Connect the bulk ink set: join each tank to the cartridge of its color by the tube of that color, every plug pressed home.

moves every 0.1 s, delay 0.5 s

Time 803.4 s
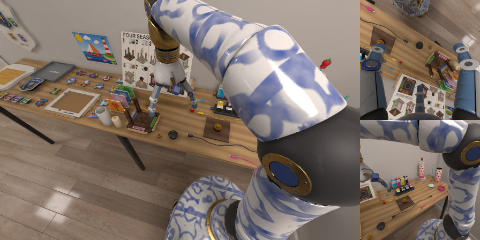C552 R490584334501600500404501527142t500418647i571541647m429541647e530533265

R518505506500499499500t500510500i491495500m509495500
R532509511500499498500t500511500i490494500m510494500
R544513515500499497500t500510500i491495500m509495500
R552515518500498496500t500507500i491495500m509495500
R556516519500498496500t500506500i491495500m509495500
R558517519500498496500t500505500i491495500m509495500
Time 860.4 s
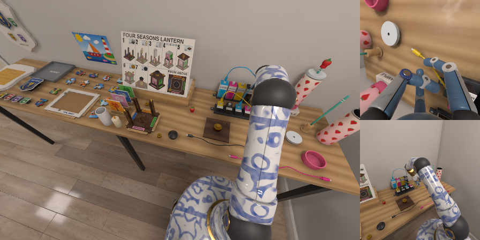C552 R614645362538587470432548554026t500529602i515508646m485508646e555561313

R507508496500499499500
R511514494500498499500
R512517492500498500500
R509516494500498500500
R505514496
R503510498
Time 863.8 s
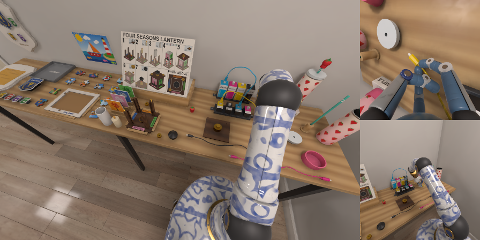C552 R619648360537590475429544555014t500529602i508501643m492500643e557560311

R482454531519505512500
R481457531519505513500
R480459531520506514500
R480462531521506516500
R480466530521505517500
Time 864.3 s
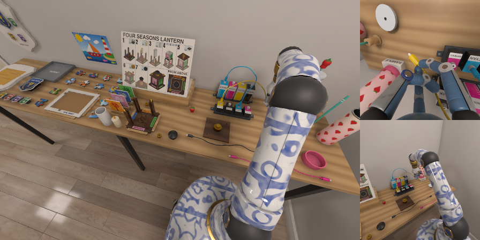C552 R612623374520598501430514570014t500529602i508501643m492500643e560552303

R481473529521505517500
R483481529521505518500
R486490529520505519500
R489499529519505518500
R492510526517504517500
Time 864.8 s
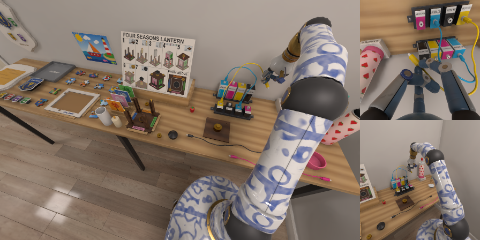C552 R602602391498594533438473574014t500529602i508501643m492500643e563551299

R494519522515503515500
R497526515510502510500
R499530508505501505500
R500528503502501502500
R501525501501501501500
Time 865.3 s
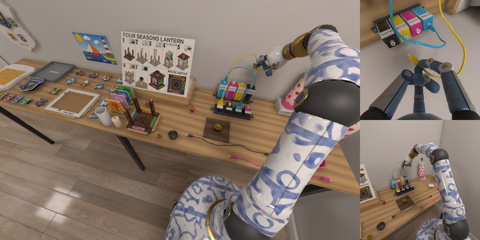C552 R592596409473569567463428559014t500529602i508501643m492500643e570550296

R500518500
R500511500
R500505500
hold
R500500499
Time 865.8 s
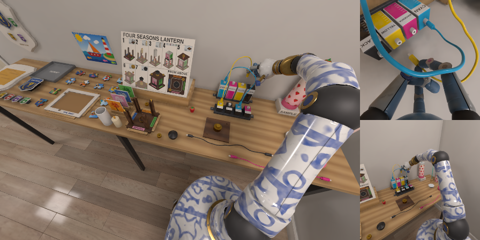C552 R591610413468559574472419552014t500529602i508501643m492500643e575553296

hold
hold
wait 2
R499504500
R499508501e498501503
R499510501
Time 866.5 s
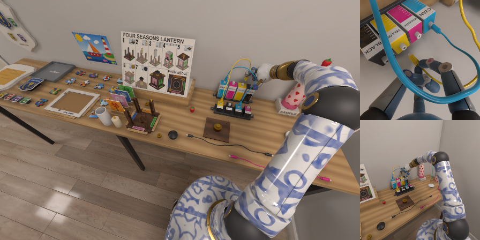C552 R591613413469559574472419552014t500529602i508501643m492500643e575554297

R498510501501500499500
R499508502
R500505504
R500504503
R500504500
R500505498
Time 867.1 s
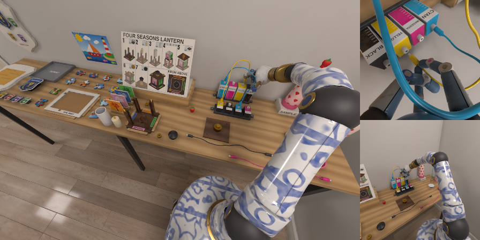C552 R591616414468559574472419552014t500529602i508501643m492500643e575555298

R501506498
R501506498
R501507498
hold
hold
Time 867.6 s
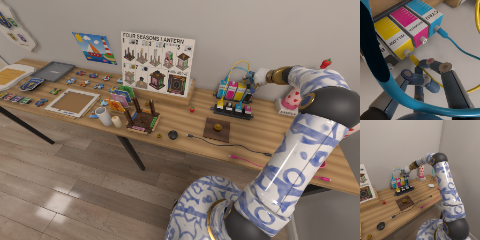C552 R591619415469559575472419552014t500529602i508502643m492501643e576556299

hold
hold
hold
R501507501
R501510501
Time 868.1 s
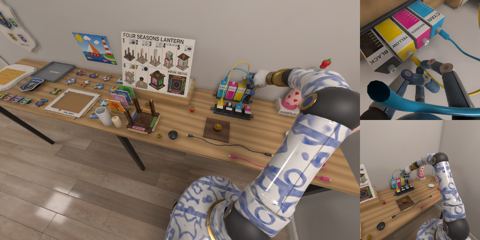C552 R591620414469558575472419551016t500529602i508505643m492505644e577556298

R501512500
R501514499
R501516499i488491492m513492492
R500516499i488490492m513491492
R500514500
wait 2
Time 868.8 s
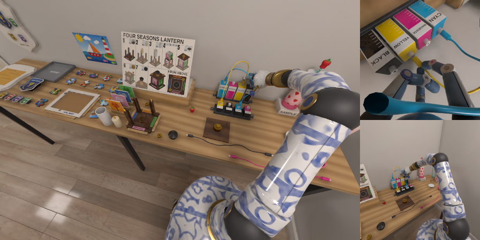C552 R591622414469558575472419551019t500529602i508509644m491508644e578556298

hold
hold
R500508503
R500504503
R499501504
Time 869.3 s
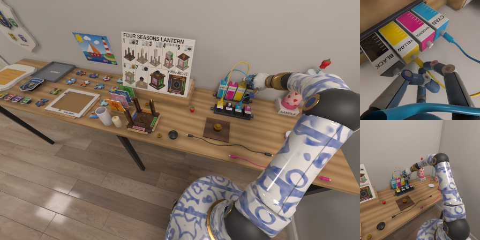C552 R592623413469557576472418550022t500529602i508512644m492511645e579556298

R499498504
R499496504
R500495503i487495493m512496493
R500497502i487498493m512499494
Ri487500494m511501495
Ri487501494
hold
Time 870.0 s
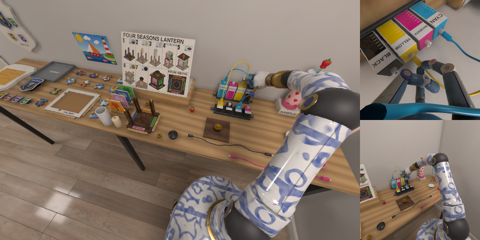C552 R591622414469558575472419551016t500529602i509505643m492504643e577556298

hold
Ri512507499m486508501
Ri513508498m486508499
Ri513507497m487507498
Ri506504502m493504502
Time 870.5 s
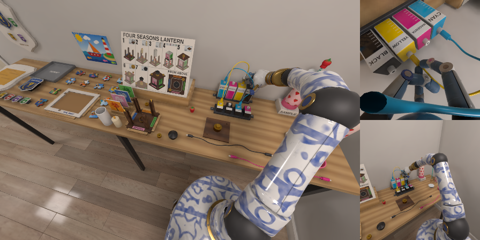C552 R591621414469559575472419552014t500529602i509502643m493501643e577556299

Ri498500504m501501504
Ri494499505m504500505
Ri494499503m506499502
Ri496499502m504499501
hold
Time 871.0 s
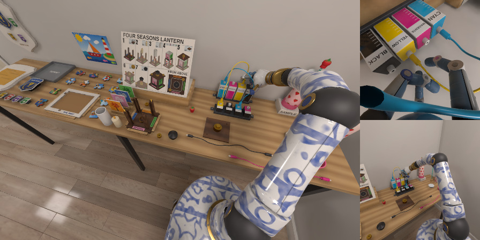C552 R591621414469559575472419552033t500529602i521509641m480508642e577556299

hold
hold
R502496495
R505491489
R508485481
R511479474
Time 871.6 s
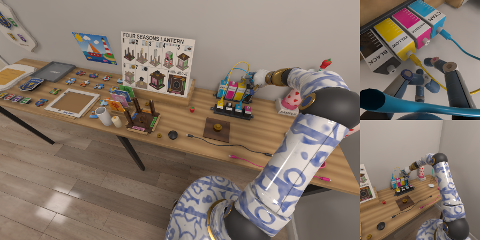C552 R591621414469559575472419552027t500529602i515509646m484508646e577556299

R513475467499500501500
R512473463498500501500
R507477459493501503500
R501482456488503506500
R494489454482506509500
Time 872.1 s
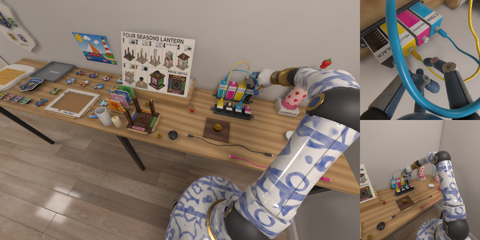C552 R594615407469559575472419552027t500529602i515509646m485508647e576551292

R487495452478508511500
R483499455476510511500
R482501459477511512500
R479505467479513513500
R475510476482515514500
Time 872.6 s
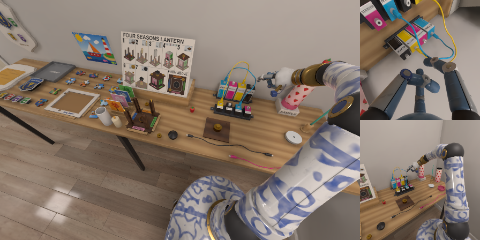C552 R597604383468568566482427566026t500529602i515509646m485508647e569541279

R472513483484517516500
R471515487486518516500
R471515489486518515500
R471515490486518516500
R472516490486519515500
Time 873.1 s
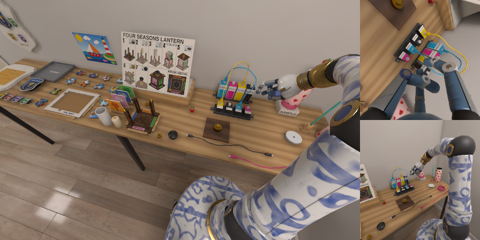C552 R586606363463581546515457589026t500529602i515509646m485508647e559536272

R471516489485519515500
R470515489485518515500
R471515489485518514500
R471516489484518514500
R471516489484518514500
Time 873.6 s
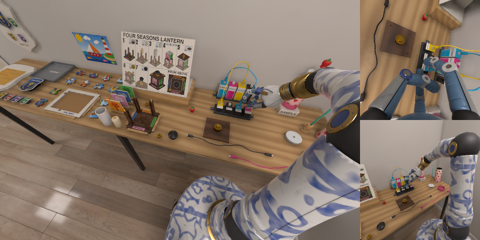C552 R569615356455580539555491583026t500529602i515509646m485508647e555535269

R471515489484518513500
R471515489483517513500
R471515489482517513500
R472516489482518512500
R471515489482517512500
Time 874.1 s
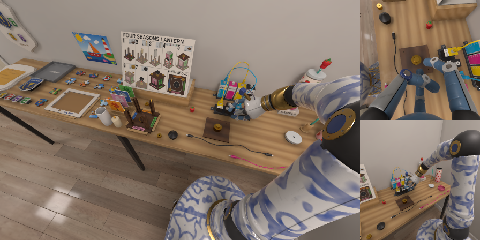C552 R552624350446577533578530555026t500529602i515509646m485508647e552534267

R471515489482517512500
R473517490483516511500
R476519491484514510500
R482522494488510507500
R489524496493507504500
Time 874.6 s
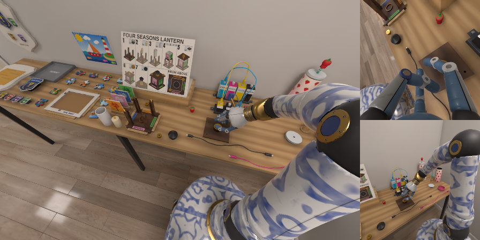C552 R536632343439574527579561512026t500529602i515509646m485508647e550534268

R495520497496503502500
R499514499
R500507500
hold
hold
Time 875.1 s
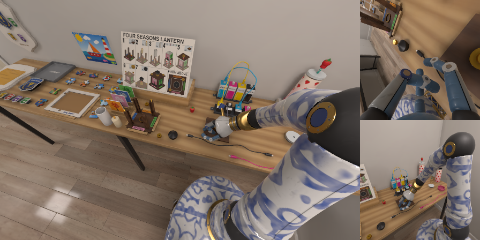C552 R524643339433571524567571478026t500529602i515509646m485508647e552536275

hold
hold
R496502502500498500500
R490505504500496500500
R484509505500495500500
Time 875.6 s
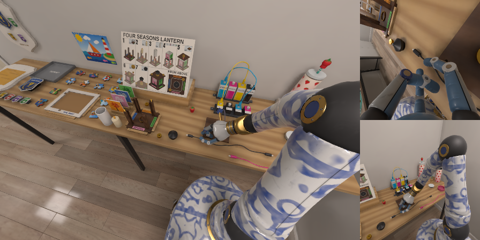C552 R524647338433571523567571477026t500529602i515509646m485508647e553537278

R481511505501494500500
R485513504500495500500
R491512503500498500500
R495509502
R498506500
R499503500
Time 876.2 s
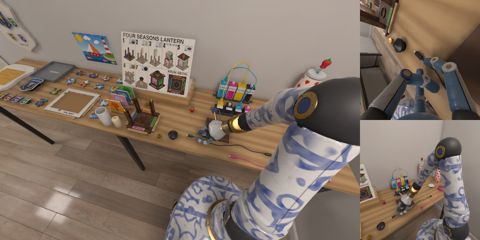C552 R519650340432571519568571481026t500529602i515509646m485508647e553538282

hold
Rm501502500
R500500500i500502501m501503501
Ri500503501m501504501
Ri500504501m501505501
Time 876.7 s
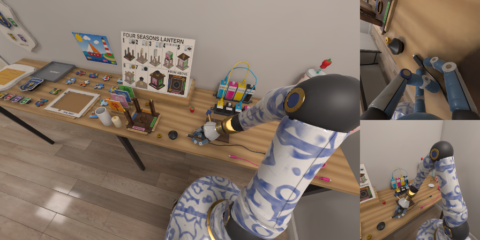C552 R515655341431571517569571483026t500529602i515508646m485508646e554541288

Ri500504501m500506501
hold
Ri490495499m509495499
Ri479488487m521488487
Ri481489488m519489488
hold
Ri487499493m513499493
Ri487501494m513501494
hold
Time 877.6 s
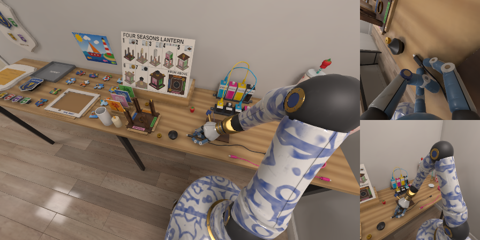C552 R515655341431571517569571483020t500529602i511507647m489507646e554541288

hold
Ri487499493m512499493
hold
hold
R500496500
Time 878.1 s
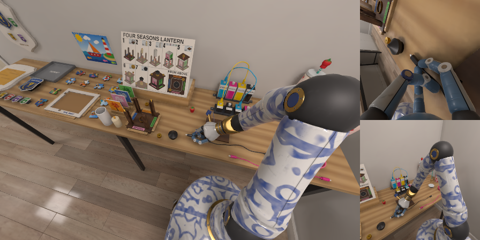C552 R515655341431571517569571483014t500529602i508500643m492500643e554541288

R501491501501499499500
R503481502503498497500
R505471504506497494500
R509463507509495491500
R512461511512492488500
R516466515514491485500
R519472517515490483500
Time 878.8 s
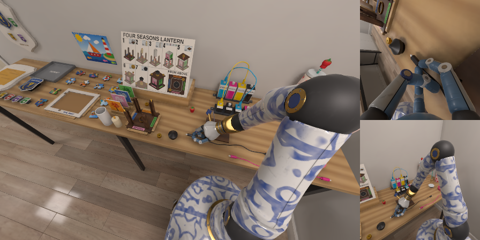C552 R515652341432571517570570485014t500529602i508501643m492501643e552539284

R522477519515489481500
R523481520514488480500
R523485520514488480500
R523488520513488479500
R523489520512488479500
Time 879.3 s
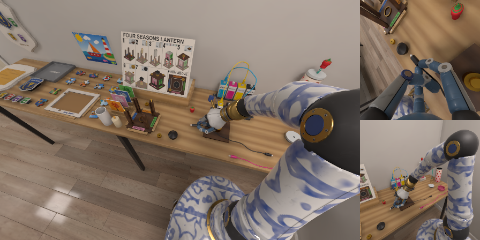C552 R521636347444579524582557505014t500529602i508501643m492501643e547534270

R523490520511488478500
R523492520510488477500
R523493520509487477500
R524494521508487477500
R525496521508488477500
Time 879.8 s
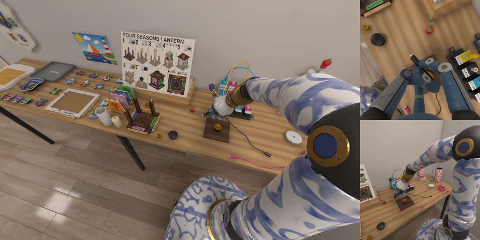C552 R535626358469588537592518536014t500529602i508501643m492501643e544532264

R526499522507489476500
R528502522506489475500
R529507522505490476500
R529511521504491479500
R523514518502493484500
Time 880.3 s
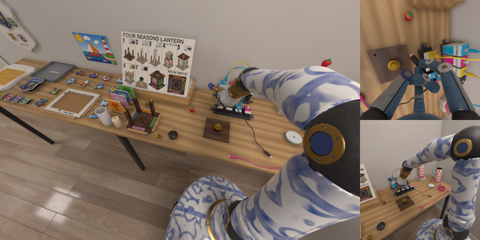C552 R550621371498587550574468559014t500529602i508501643m492501643e544533267

R516515515501496489500
R509513510501498493500
R504509505
R501504502500500499500
hold
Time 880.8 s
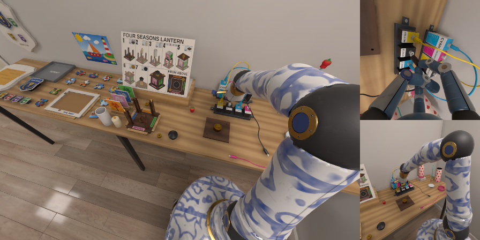C552 R564623383520578559544439566014t500529602i508501643m492501643e544535274

hold
hold
hold
hold
hold
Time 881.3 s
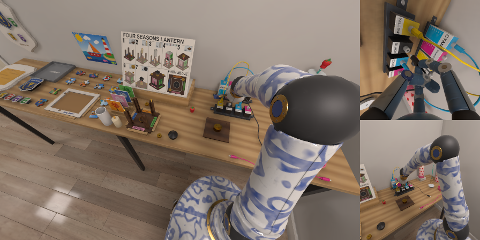C552 R569629388526575561534434567014t500529602i508501643m492501643e543537282

R501503500
R501507501
R500510501
R501510501
R502508502499500499500
R503505502
R501504501500500500500
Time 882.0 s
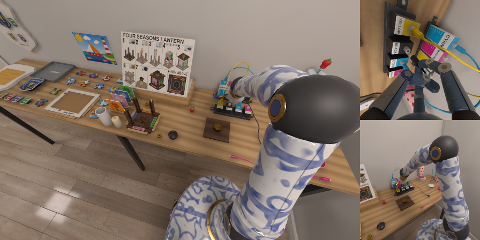C552 R569630388526575561534434567014t500529602i508501643m492501643e543538283

R500504500
R500505499
R500507498
R499508497
R499508498
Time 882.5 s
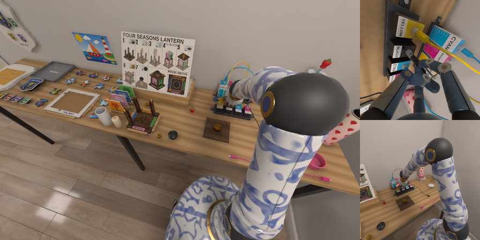C552 R570634389527575560533434568014t500529602i508501643m492501643e542539286

hold
hold
hold
hold
hold
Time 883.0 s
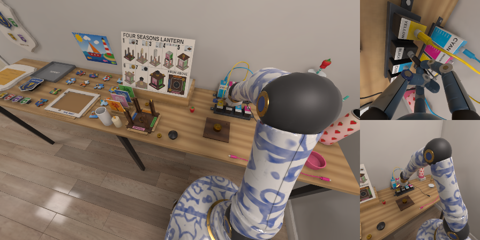C552 R570636388527575561533434567017t500529602i508506644m491505644e540539287

R499505498
R499507498
R499509498
R499511497
R498513497
R499514499
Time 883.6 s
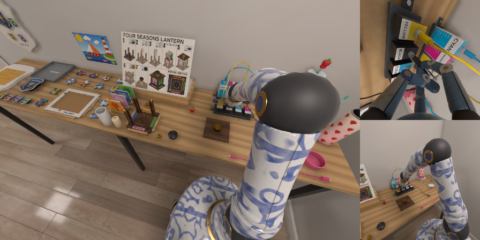C552 R570636388527575561533434567017t500529602i508506644m491506644e540539287

R499515499
R500516499
hold
hold
hold
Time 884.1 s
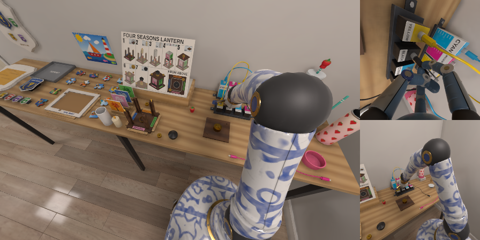C552 R569638387527574561533433567020t500529602i508510644m491509644e537540288

hold
hold
R502511501
R503508502
R503503503
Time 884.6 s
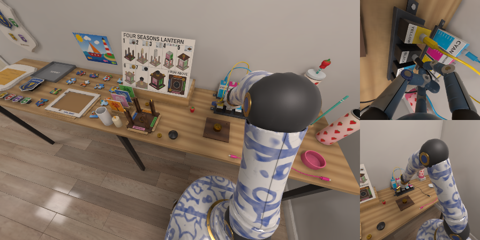C552 R569638387527574562533433566022t500529602i508512644m491511644e535540288

R504499504
R504497503
R503496502
R502497501i486497493m512498493
Ri486499493m512500494
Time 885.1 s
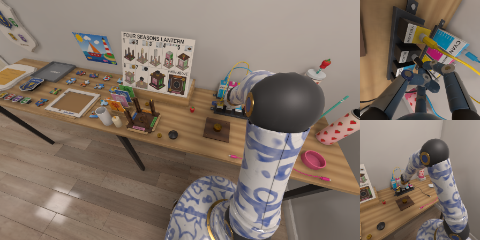C552 R569638387527574561533433567020t500529602i509509644m491509644e538540287

Ri486500493
hold
hold
hold
Ri505503499m493504501
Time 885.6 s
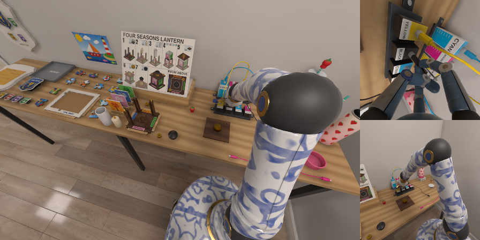C552 R570636388527575560533434568015t500529602i509501643m492501643e541539286

Ri513508498m485509500
Ri513508498m487508498
Ri511507500m489507501
Ri501502503m499502503
Ri496500504m504500504
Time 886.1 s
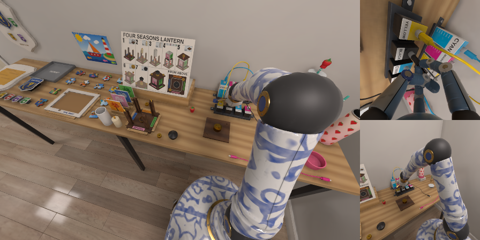C552 R570636388526576560533434568015t500529602i509502643m492501643e541539286

Ri494499504m506499503
Ri495499502
Rm503500501
hold
hold
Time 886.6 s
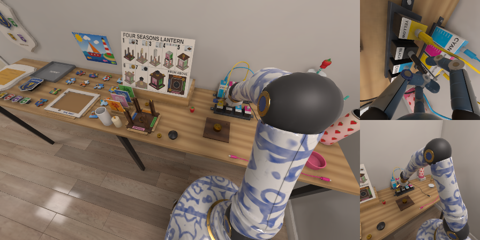C552 R570636388527575560533434568035t500529602i522510642m479509643e541539286

R498496496
R497490492
R494481485499500500500
R494473480497499500500
R498464477492499499500i499500501
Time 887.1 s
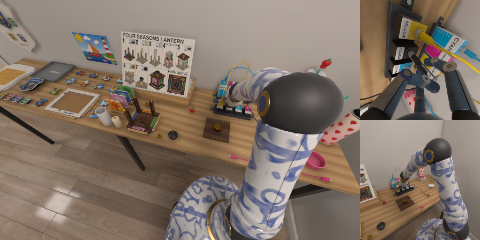C552 R570636388527575560533434568027t500529602i516509646m485509646e541539286

R503461478486497499500
R509463478480495500500
R516467478475493501500
R520477476472492501500
R523488473472492501500
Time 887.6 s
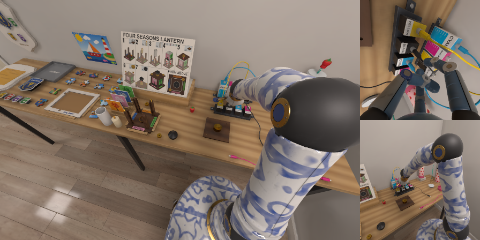C552 R568626381527577558532436570026t500529602i515509646m485509646e543535274

R526496471472492502500
R528499470472492503500
R528501471472492504500
R527502470472492505500
R526506472473492505500
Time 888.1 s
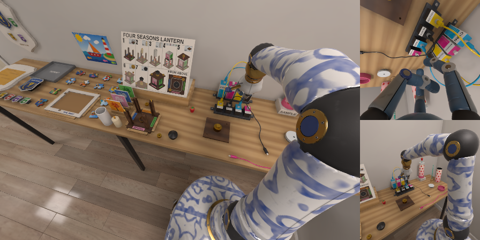C552 R574610368523593529524466591026t500529602i515509647m485509646e546534272

R525513473474493506500
R522528477475494506500
R517542482477494505500
R513552486480495505500
R511557489483496505500
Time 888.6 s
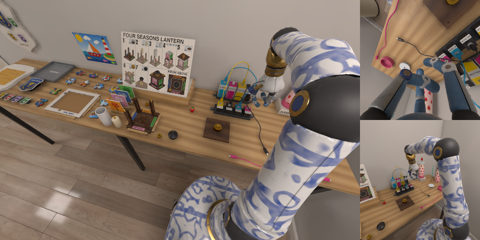C552 R590609349515596478508521597026t500529602i515509647m485509646e555541287

R508552492488497503500
R504542495493498501500
R502529498497499501500
R501516500
R500506500
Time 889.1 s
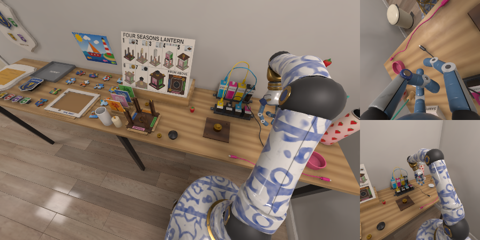C552 R599630337510580441493559580026t500529602i515509647m485509646e564555305

R499502500
hold
hold
hold
R501502495
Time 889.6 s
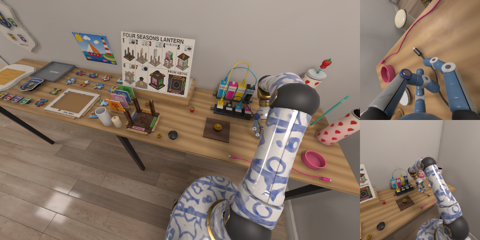C552 R601646335509574434489567573026t500529602i515509647m485509646e567562310

R502505489
R502509484
R502512482
R503513486500499500500
R502512491
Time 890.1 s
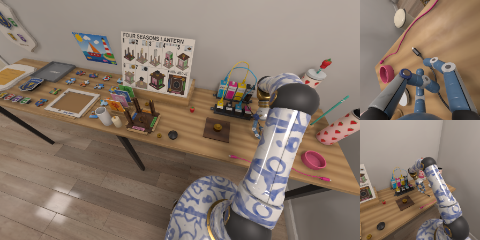C552 R601647334509574434489567574026t500529602i515509647m485509646e567562310

R501509495
R500506497
R500503499
Ri501501500
R500501500i502502500m499502501
